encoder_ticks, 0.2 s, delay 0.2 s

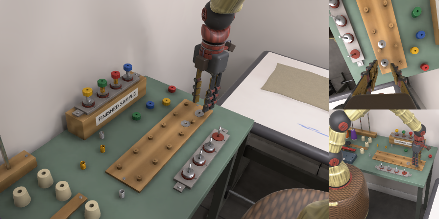R joints 42 24 32 87 0 37 -119, 465 -394 65, 0 0 -100, 97 -23 0, 40. Torso joints 253. Camera 147 349 623, 42 -68 -60, -82 -57 7
2530,2319,2415,3034,2051,2471,691,40,253

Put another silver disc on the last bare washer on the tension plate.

2508,2331,2433,3034,1984,2423,771,40,253
